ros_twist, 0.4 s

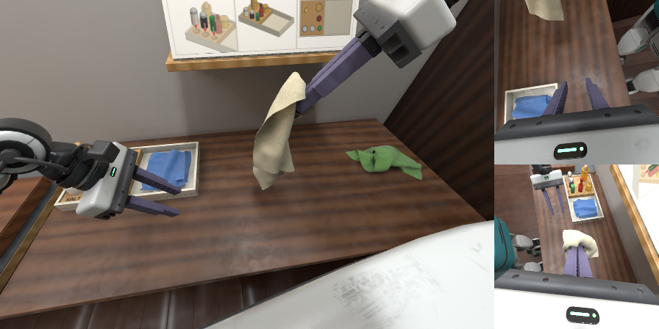R 384 -208 1140, 28 50 -82, 87 -50 0, 2. L 407 72 921, 1 -51 -86, -98 18 -11, 46. Base. Head -19 49. Camera 144 -25 1302, 62 -21 -75, -32 -95 0

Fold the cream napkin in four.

right_twist: {linear: {x: 0.000, y: 0.000, z: 0.000}, angular: {x: 0.00, y: 0.00, z: 0.00}}
right_gripper: {position: 0.000}
left_twist: {linear: {x: -0.027, y: -0.063, z: -0.019}, angular: {x: -0.59, y: 0.04, z: -0.08}}
left_gripper: {position: 0.048}
cmd_vel: {linear: {x: 0.000, y: 0.000}, angular: {z: 0.000}}
head: {pan: 0.00, tilt: 0.00}
